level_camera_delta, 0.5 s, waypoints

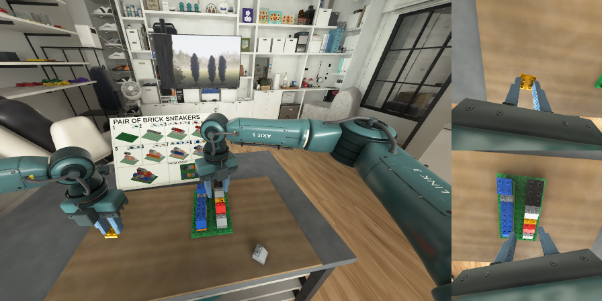R -26 344 344, 0 100 1, 90 0 44, 44. L -305 384 245, -1 100 0, 100 1 5, 25. Base. Camera 463, 0 50 86, 100 0 0

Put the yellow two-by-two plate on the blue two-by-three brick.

R612555374499439499500 L671495611500493500475 B500500500
